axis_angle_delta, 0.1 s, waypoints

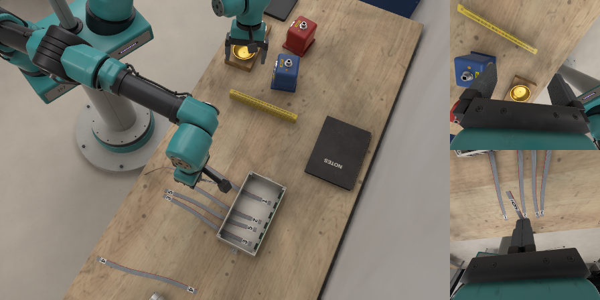R 791 -27 160, -2 0 -100, 44 -90 -1, 0. L 590 319 172, 22 -23 -95, -72 -70 1, 94. Camera 1109 -176 1144, -30 24 -92, 63 78 0

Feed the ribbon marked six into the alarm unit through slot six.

right position: 3.4 1.8 -7.7; rotation: 0.08 -0.17 0.98 1.3
left position: 0.0 0.0 0.1; rotation: 0.40 0.27 0.88 0.4
